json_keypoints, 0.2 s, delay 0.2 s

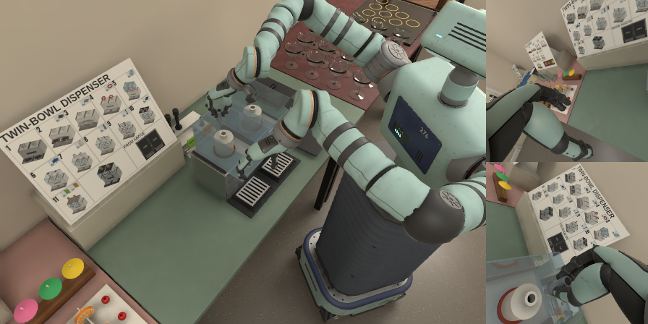R 574 -244 1112, 0 -1 -100, 92 -39 1, 9, tips 13 28 104, 20 49 105, 5 49 105. L 542 19 1162, 1 0 -100, -100 -4 -1, 65, tips 13 0 105, 20 -78 106, 6 -78 105. Base. Camera 718 477 1807, -18 -60 -78, -96 28 1
{"right": {"points": [573.1, -242.8, 1232.4, 560.4, -238.7, 1112.3, 586.7, -249.9, 1112.5], "thumb": [13.1, 28.2, 104.3], "index": [20.0, 49.3, 105.4], "middle": [4.9, 49.5, 104.8]}, "left": {"points": [541.0, 19.3, 1282.1, 499.4, 17.5, 1161.8, 584.4, 20.6, 1162.4], "thumb": [13.0, -0.5, 104.7], "index": [20.5, -78.2, 105.7], "middle": [5.7, -78.1, 105.5]}, "base": [0.0, 0.0, 0.000]}

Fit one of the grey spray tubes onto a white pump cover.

{"right": {"points": [564.8, -234.8, 1206.3, 556.1, -232.0, 1086.2, 574.3, -240.1, 1086.4], "thumb": [13.5, 40.0, 100.4], "index": [18.9, 43.5, 103.3], "middle": [5.4, 44.1, 102.4]}, "left": {"points": [541.0, 18.8, 1282.1, 499.4, 17.0, 1161.8, 584.4, 20.2, 1162.4], "thumb": [13.0, -0.3, 104.6], "index": [20.4, -77.8, 105.6], "middle": [5.7, -78.3, 105.5]}, "base": [0.0, -0.2, 0.001]}
